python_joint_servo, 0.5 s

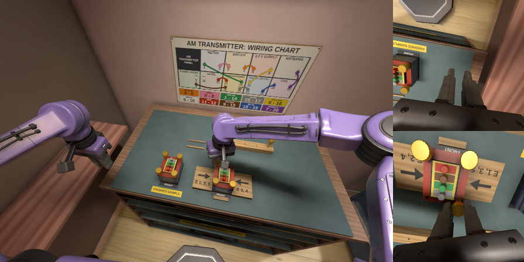R joints 109 23 62 101 -54 -79 79, 465 -50 108, 0 0 -100, -26 97 0, 23. L joints 135 90 53 131 -44 -119 76, 370 339 202, 0 0 -100, 10 100 0, 17. Torso joints 763. Base. Head 5 48. Camera 128 7 663, 67 6 -74, 9 -100 0
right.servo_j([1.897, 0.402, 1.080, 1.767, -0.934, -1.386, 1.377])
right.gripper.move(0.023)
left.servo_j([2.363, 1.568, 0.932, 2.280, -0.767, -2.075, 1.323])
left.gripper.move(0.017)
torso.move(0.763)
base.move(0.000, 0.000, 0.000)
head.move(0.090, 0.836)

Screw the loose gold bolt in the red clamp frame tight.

right.servo_j([2.102, 0.261, 0.843, 1.763, -0.770, -1.146, 2.593])
right.gripper.move(0.000)
left.servo_j([2.363, 1.567, 0.932, 2.279, -0.766, -2.074, 1.322])
